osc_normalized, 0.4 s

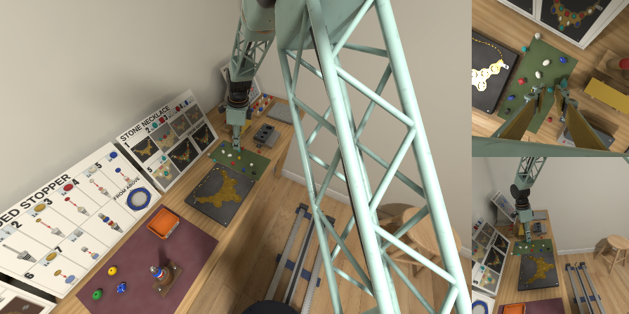R 629 599 59, -1 0 -100, 94 35 -1, 26. Camera 47 251 730, 56 34 -75, 52 -85 0

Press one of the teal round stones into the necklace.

[-0.002, -0.007, -0.037, -0.003, 0.000, 0.129, 0.70]
